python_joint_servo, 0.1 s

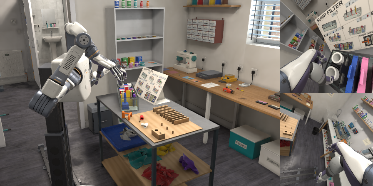R joints 132 96 -75 123 -79 107 -151, 318 -422 526, 0 0 -100, 100 0 0, 96, tips 15 -12 123, 21 106 124, 4 106 125, -13 107 122, -28 104 102. L joints -12 49 56 79 31 -74 11, 303 806 180, -1 2 -100, -53 -85 -1, 41, tips 15 -8 124, 16 -85 126, 7 -44 65, -10 -41 58, -22 -41 53. Torso joints 833. Base. Camera 468 -1582 869, 0 95 -33, 100 0 -1
right.servo_j([2.311, 1.680, -1.307, 2.151, -1.377, 1.875, -2.642])
right.gripper.move(0.096)
right.move_thumb(0.015, -0.012, 0.123)
right.move_index(0.021, 0.106, 0.124)
right.move_middle(0.004, 0.106, 0.125)
right.move_ring(-0.013, 0.107, 0.122)
right.move_little(-0.028, 0.104, 0.102)
left.servo_j([-0.212, 0.851, 0.972, 1.376, 0.540, -1.289, 0.189])
left.gripper.move(0.041)
left.move_thumb(0.015, -0.008, 0.124)
left.move_index(0.016, -0.085, 0.126)
left.move_middle(0.007, -0.044, 0.065)
left.move_ring(-0.010, -0.041, 0.058)
left.move_little(-0.022, -0.041, 0.053)
torso.move(0.833)
base.move(0.000, 0.000, 0.000)

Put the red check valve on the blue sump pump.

left.servo_j([-0.133, 0.876, 0.873, 1.347, 0.525, -1.233, 0.211])
left.gripper.move(0.042)
left.move_index(0.015, -0.086, 0.126)
left.move_middle(0.007, -0.044, 0.071)
left.move_ring(-0.010, -0.040, 0.061)
left.move_little(-0.021, -0.040, 0.058)
